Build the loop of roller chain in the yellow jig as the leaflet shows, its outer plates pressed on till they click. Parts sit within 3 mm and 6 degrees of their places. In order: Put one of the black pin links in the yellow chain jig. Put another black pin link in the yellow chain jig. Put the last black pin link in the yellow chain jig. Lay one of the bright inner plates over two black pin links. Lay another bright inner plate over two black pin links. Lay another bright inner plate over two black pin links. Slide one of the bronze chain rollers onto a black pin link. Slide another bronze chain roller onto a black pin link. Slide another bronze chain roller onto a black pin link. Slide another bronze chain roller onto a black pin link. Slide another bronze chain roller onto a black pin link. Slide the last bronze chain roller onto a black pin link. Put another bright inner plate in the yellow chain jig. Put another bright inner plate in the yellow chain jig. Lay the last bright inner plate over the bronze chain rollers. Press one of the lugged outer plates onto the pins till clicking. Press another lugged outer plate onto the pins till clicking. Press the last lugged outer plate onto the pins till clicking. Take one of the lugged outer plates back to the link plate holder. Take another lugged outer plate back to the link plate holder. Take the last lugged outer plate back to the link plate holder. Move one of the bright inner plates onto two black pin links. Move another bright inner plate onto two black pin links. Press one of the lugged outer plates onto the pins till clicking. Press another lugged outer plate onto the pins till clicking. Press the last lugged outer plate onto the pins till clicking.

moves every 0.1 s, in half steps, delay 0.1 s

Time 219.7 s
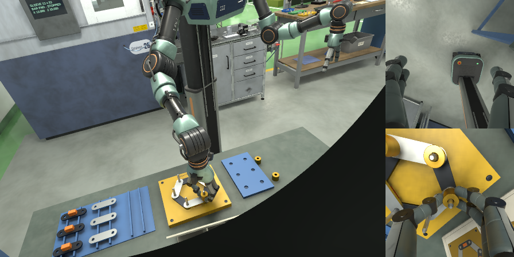C535 R486659375500600500588500452016t500483645i512516646m488515646e460570445 L650619516500600500433500425126t500575645i512426647m488426647e595587566

hold
Rt500505498i500496499m500497499
R498494503t500501500i500499500m500499500
R498478503t500498500i500502500m500501500
R504460505t500497500i500503500m500503500
R527450510500502500500t500496500i500504500m500504500
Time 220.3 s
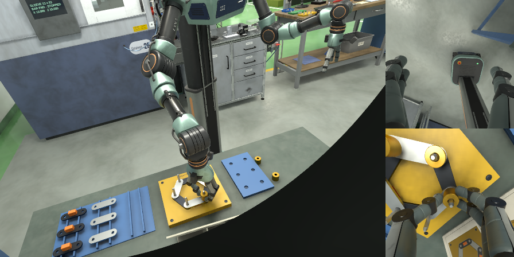C535 R485658375500600500587500452019t500481646i512517647m488517647e458569445 L651619516500600500433500425126t500575645i512426647m488426647e595587566

R553450518500506500500t500492500i500508500m500509500
R585474528500514500500t500492500i500509500m500509500
R608498536500522500500
R617508537500524500500
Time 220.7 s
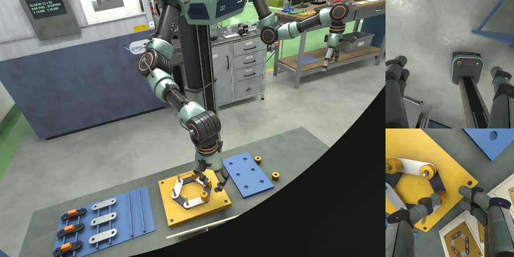C535 R496649379500600499585499447033t500474646i512523647m488524647e458570446 L650619516500600500433500425126t500575645i512426647m488426647e595587566

R618510535500524500500
R615510536500524500500
R614510537500524500500
R605508536500522500500
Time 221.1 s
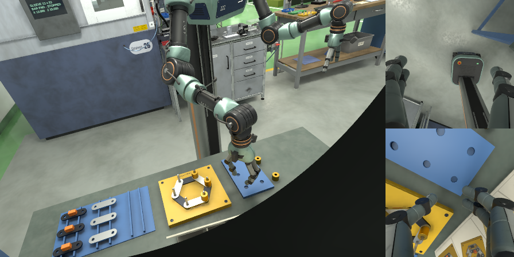C535 R523652386500600500573500432039t500472646i512527647m488527647e476579450 L651619516500600500433500425126t500575645i512426647m488426647e595587566

R602508534500522500500
R588510530500518500500
R571512523498512499500
R543512514498506499500
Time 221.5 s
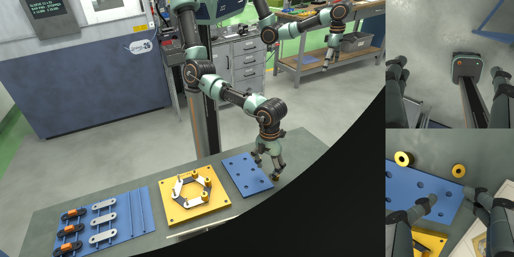C535 R545655393500600500561500421039t500472646i512527647m488527647e495582454 L651619516500600500433500425126t500575645i512426647m488426647e595587566

R525512509
R510506507
hold
hold
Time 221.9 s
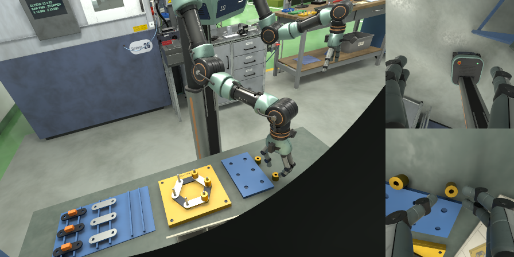C535 R552657395500600500559500419039t500471646i512527647m488527647e502582455 L651619516500600500433500425126t500575645i512426647m488426647e595587566

hold
hold
hold
R497500501
R496500499
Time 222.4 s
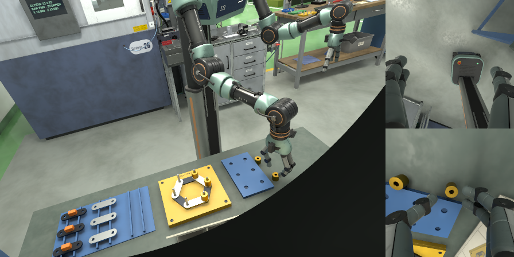C535 R552657395500600499559499420039t500471646i512527647m488527647e502582455 L651619516500600500433500425126t500575645i512426647m488426647e595587566

hold
hold
hold
R500508500
R500520500
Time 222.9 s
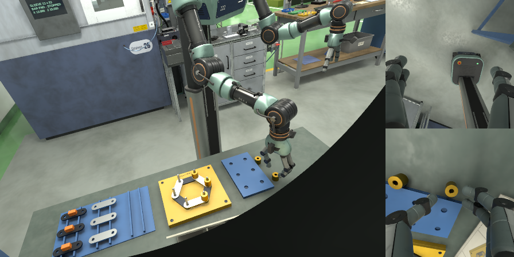C535 R552658395500600499559499420039t500471646i512527647m488527647e501582455 L651619516500600500433500425126t500575645i512426647m488426647e595587566

R501528503
R499530502500502500500
R499524502
R499516502500500500500
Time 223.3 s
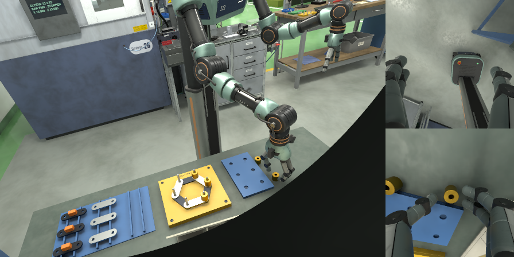C535 R552664395500600500559500419039t500471646i512527647m488527647e504581454 L651619516500600500433500425126t500575645i512426647m488426647e595587566

hold
R499500502
hold
hold
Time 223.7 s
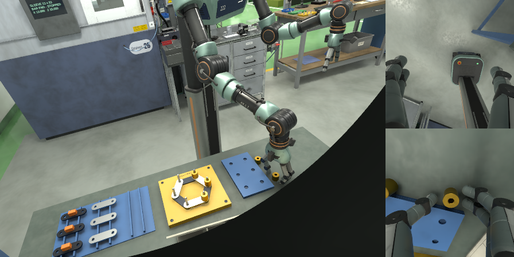C535 R552666395500600500559500419039t500471646i512527647m488527647e506580454 L651619516500600500433500425126t500575645i512426647m488426647e595587566

Rt500504500i500495500m500495500
Rt500512500i500487500m500487500
Rt500512500
Rt500512500i500487500m500487500
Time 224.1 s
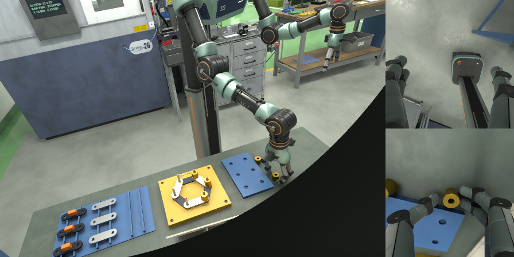C535 R552666395500600500559500419031t500475646i512523647m488523647e506580454 L651619516500600500433500425126t500575645i512426647m488426647e595587566

Rt500502499i500497499m500497499
Rt500505498i500496498m500496498
Rt500509495i500494496m500494496
Rt500511496i500493497m500493497
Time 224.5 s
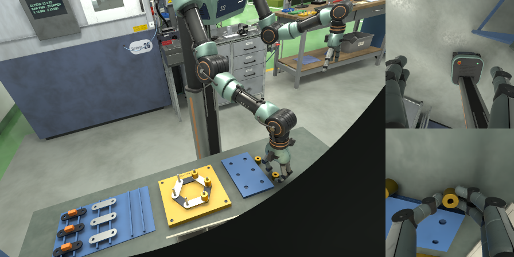C535 R552666395500600500559500419018t500482646i512516647m488516647e506580454 L651619516500600500433500425126t500575645i512426647m488426647e595587566

R499494502t500512496i500492497m500492497
R499482502t500511496
R494468501
R473460494t500510496
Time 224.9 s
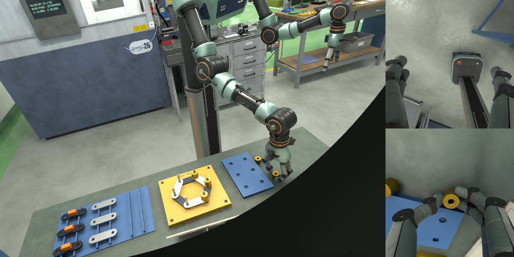C535 R552664395500600500559500419016t500483645i512516646m488516646e505581454 L651619516500600500433500425126t500575645i512426647m488426647e595587566

R445458485500504500500
R413464476500510500500
R390472470500514500500
R378476467501516498500
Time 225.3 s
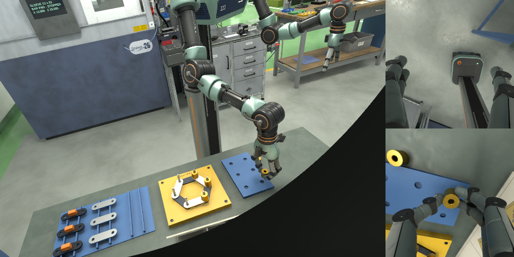C535 R538656390500600500555500416016t500483645i512516646m488516646e493582453 L651619516500600500433500425126t500575645i512426647m488426647e595587566

R378476467501516498500
R380476468500516500500
R384478469500516500500
R380476468500516500500
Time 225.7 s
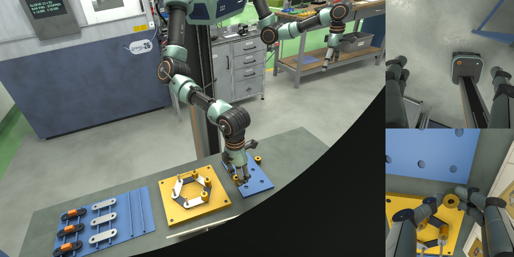C535 R511652383500600500544500410016t500483645i512516646m488516646e471577449 L650619516500600500433500425126t500575645i512426647m488426647e595587566

R381476469500516500500
R386478470500516500500
R390478470500516500500
R410484476500512500500
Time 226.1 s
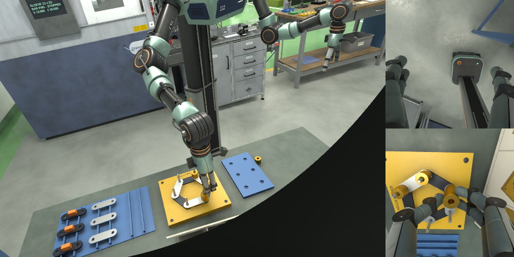C535 R488648376500600500534500406016t500483645i512516646m488516646e453565444 L650619516500600500433500425126t500575645i512426647m488426647e595587566

R429490484499508502500
R449496490
R467500495
R487500498
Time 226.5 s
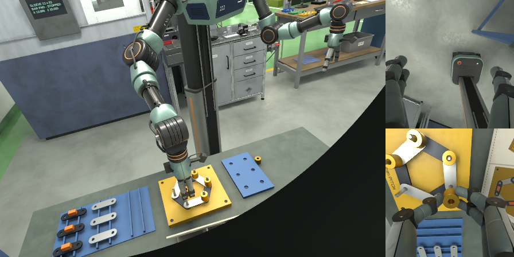C535 R471646372500600500528500404016t500483645i512516646m488516646e447558442 L650619516500600500433500425126t500575645i512426647m488426647e595587566

hold
R501498503
hold
hold
R499504504
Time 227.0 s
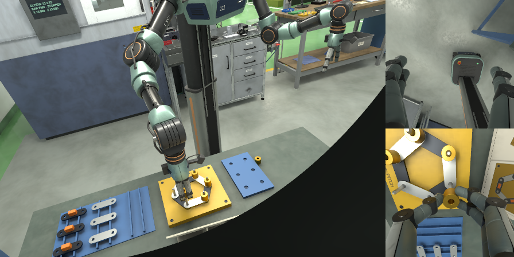C535 R470647371500600500528500404016t500483645i512516646m488516646e447558442 L651619516500600500433500425126t500575645i512426647m488426647e595587566

R502512504
R502514504500502500500
R501514503
R499518502
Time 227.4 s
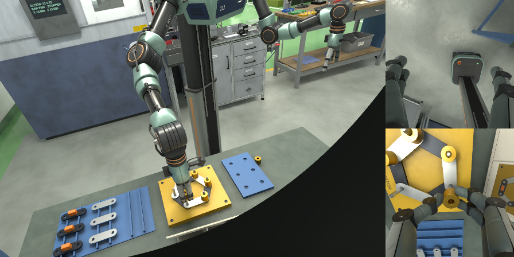C535 R471650371500600500527500404016t500483645i512516646m488516646e449560442 L650619516500600500433500425126t500575645i512426647m488426647e595587566

R499522502
R501526503
R499530504
R501526503
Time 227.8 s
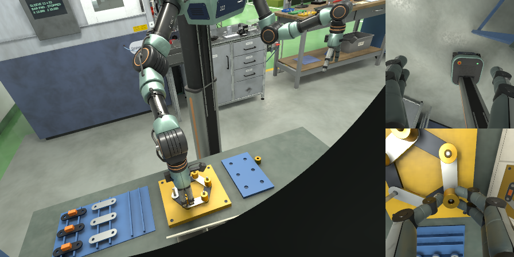C535 R470655371500600500527500404016t500483645i512516646m488516646e454564442 L650619516500600500433500425126t500575645i512426647m488426647e595587566

R501516503
R499506504
hold
hold
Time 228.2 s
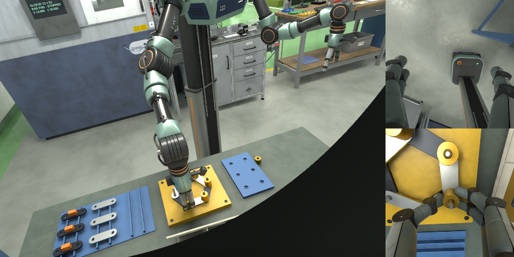C535 R471660371500600500527500404016t500483645i512516646m488516646e457566442 L651619516500600500433500425126t500575645i512426647m488426647e595587566

Rt500505498i500496499m500496499
R499492502t500499500i500499500m500499500
R499476502t500498500i500502500m500502500
R504458505t500498500i500503500m500503500
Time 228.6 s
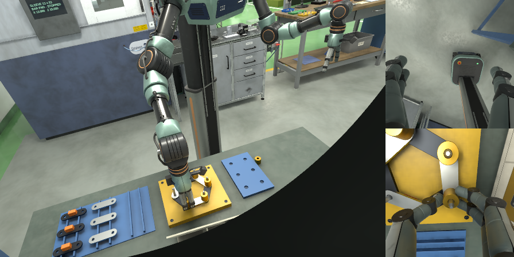C535 R470659371500600500527500404018t500482645i512516647m488516647e457566442 L651619516500600500433500425126t500575645i512426647m488426647e595587566

R526448519500498500500t500497500i500504500m500504500
R549448538t500493500i500508500m500508500
R578468556501496498500t500492500i500508500m500509500
R597490567501492498500i500507500m500507500
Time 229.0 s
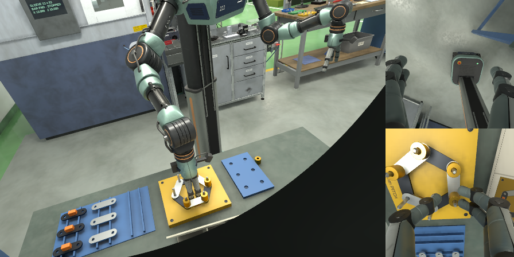C535 R478649376499600499528500404029t500477645i512522647m488522647e448562444 L650619516500600500433500425126t500575645i512426647m488426647e595587566

R607498573500492500500t500496500
R602500570500492500500
R604502571501492498500
R606502572501492498500
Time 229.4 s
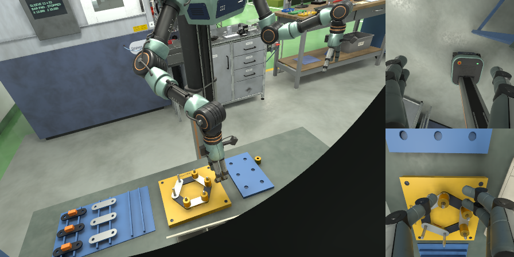C535 R498649389500600499534500406039t500472645i512527647m488527647e451569450 L651619516500600500433500425126t500575645i512426647m488426647e595587566

R602500570500492500500
R606502572500492500500
R599502568500492500500
R594504565500492500500
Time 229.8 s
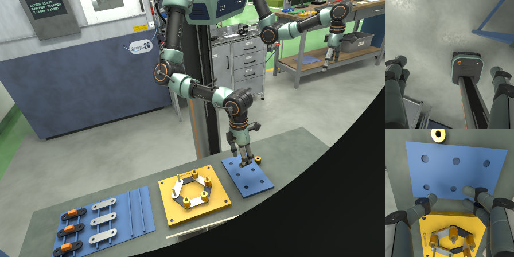C535 R521650405500600500539500408040t500471645i512527647m488527647e465582461 L650619516500600500433500425126t500575645i512426647m488426647e595587566

R579510555500494500500
R561516543500496500500
R536522526
R517522514
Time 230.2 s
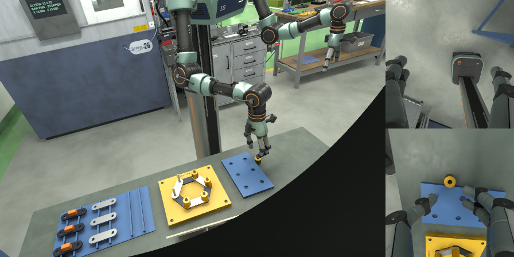C535 R539652416500600500543500410040t500471645i512527647m488527647e481590471 L651619516500600500433500425126t500575645i512426647m488426647e595587566

R504514505
R499504502
hold
hold
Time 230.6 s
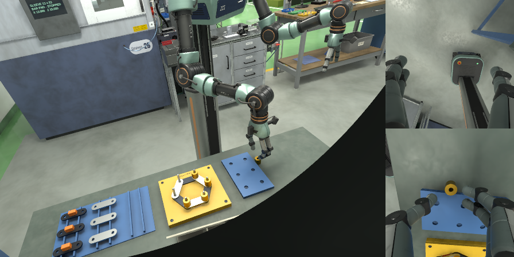C535 R542656418500600500544500410040t500471645i512527647m488527647e484590473 L651619516500600500433500425126t500575645i512426647m488426647e595587566

R499510502
R499522502500498500500
R499528502
R499530502
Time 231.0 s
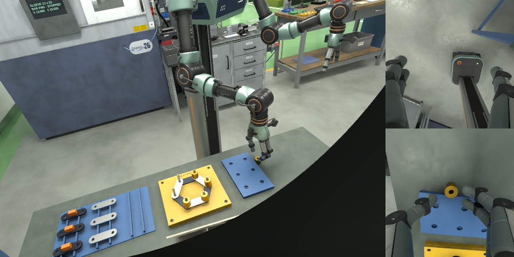C535 R542659418500600500544500410040t500471645i512527647m488527647e484590473 L651619516500600500433500425126t500575645i512426647m488426647e595587566

R499524502
R499516502
R499508502
hold
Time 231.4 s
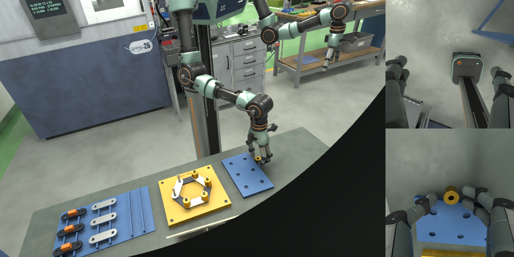C535 R542664418500600500544500410040t500471645i512527647m488527647e486591473 L651619516500600500433500425126t500575645i512426647m488426647e595587566

hold
Rt500504500i500496500m500496500
Rt500512500i500488500m500488500
Ri500488500m500488500
Rt500512500i500488500m500488500
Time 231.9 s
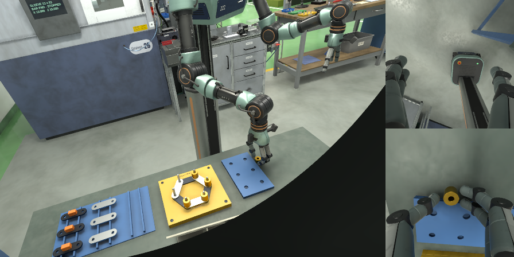C535 R542665418500600500544500410027t500478645i512521647m488521647e486591473 L651619516500600500433500425126t500575645i512426647m488426647e595587566

Rt500502499i500498499m500498499
Rt500504498i500497498m500496498
Rt500508496i500494497m500493497
Rt500510496i500493497m500492497
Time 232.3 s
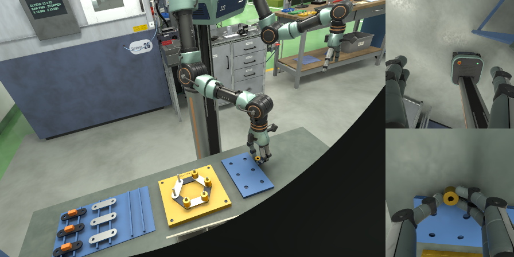C535 R542665418500600500544500410018t500482645i512517646m488517647e486591473 L651619516500600500433500425126t500575645i512426647m488426647e595587566

R499496502i500492497m500492497
R499484502t500509497
R494470501i500493498
R477460492500502500500t500508497i500494498m500494498
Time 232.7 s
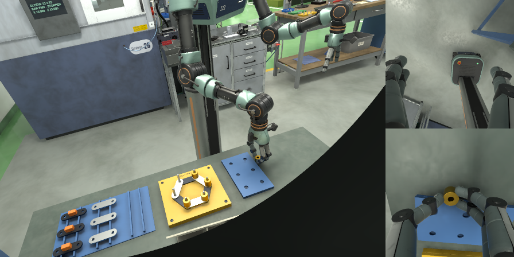C535 R541663418500600500544500410016t500483645i512516646m488516646e486591473 L651619516500600500433500425126t500575645i512426647m488426647e595587566

R454458482t500506498i500495499
R426462467500506500500t500508497i500494498
R402468459500512500500t500509497i500493498m500493498
R394474456501514498500
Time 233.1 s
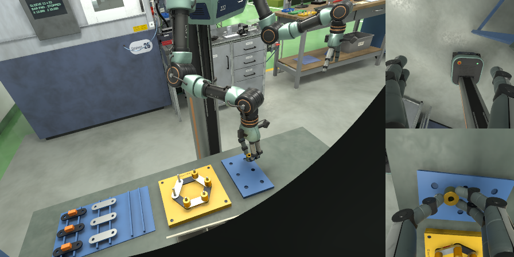C535 R529655413500600500541500409017t500483645i512516646m488516646e475588469 L651619516500600500433500425126t500575645i512426647m488426647e595587566

R393476455501512498500
R393476455500512500500
R391474454500514500500
R394476456500514500500
